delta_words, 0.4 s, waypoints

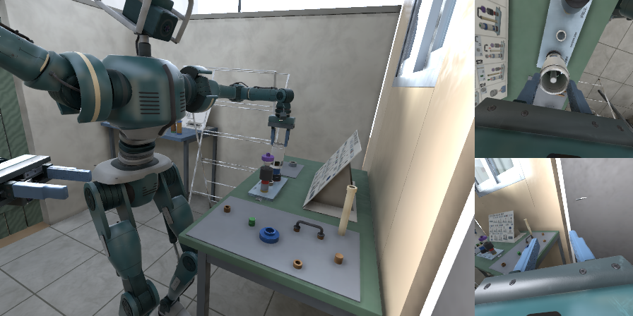R -270 190 379, 100 4 0, 0 0 -100, 56. L 209 269 1067, 0 100 -1, -93 1 38, 50. Base. Camera 458, 2 31 95, 100 -7 0

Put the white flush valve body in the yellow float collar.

R right 0 L down 24 tipaway 0 close 10 B500500500
